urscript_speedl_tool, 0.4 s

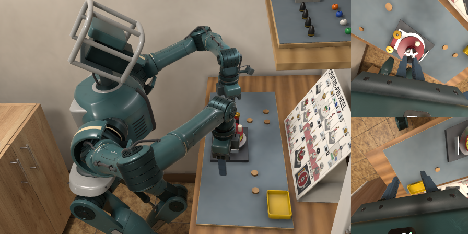R 64 792 786, 1 100 0, 28 0 96, 58. L 111 794 1062, 0 100 -1, 21 -1 -98, 14. Base. Camera 976, -7 60 79, 99 11 0

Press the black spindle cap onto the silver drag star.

speedl(in_tool([0.000, 0.000, 0.000, 0.00, 0.00, 0.00]), a=5) # right
rq_move(121) # right
speedl(in_tool([-0.015, 0.014, 0.022, 0.00, 0.00, 0.00]), a=5) # left
rq_move(236) # left
set_base([0.000, 0.000, 0.000])
